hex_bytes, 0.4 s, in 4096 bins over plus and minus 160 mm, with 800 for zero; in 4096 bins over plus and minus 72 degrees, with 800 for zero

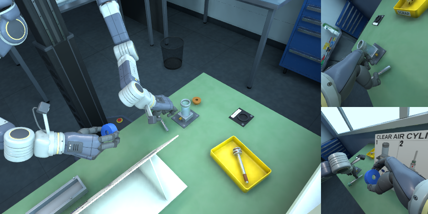R -208 551 412, 38 58 72, 88 0 -47, 46, tips 15 15 124, 24 76 125, 7 77 125, -10 43 56, -22 42 51. L -36 705 590, -6 99 13, -90 0 -43, 14, tips 17 -27 106, 17 -67 107, 6 -44 74, -10 -40 66, -22 -39 59. Base. Camera 751, -5 73 68, 100 7 0

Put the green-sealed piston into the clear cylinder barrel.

800800800800800800AC18008008008008008008008008008008008008008008008228178D580D8057FED9E800800800800800800800800800800800800800800800800800800
